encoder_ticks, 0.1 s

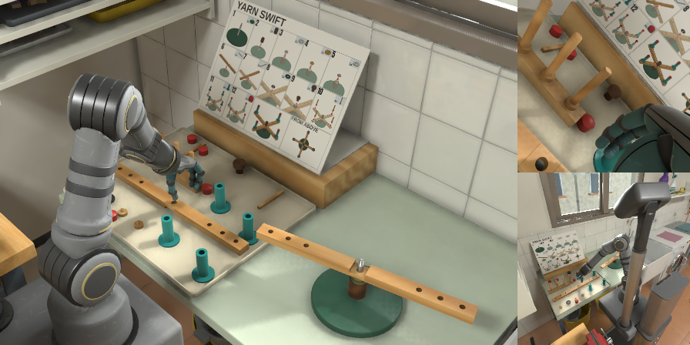R joints -2 17 34 128 -84 26 103, 427 194 74, 0 0 -100, 100 5 0, 42, tips 13 12 105, 18 67 105, 4 67 106. Torso joints 579. Base. Camera -265 -717 991, 57 56 -61, 70 -72 0
2028,2239,2433,3503,1095,2346,3225,42,13,12,105,18,67,105,4,67,106,579,0,0,2048

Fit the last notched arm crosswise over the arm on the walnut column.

2009,2260,2426,3511,1038,2356,3295,42,13,12,105,18,67,105,4,67,106,579,0,0,2048
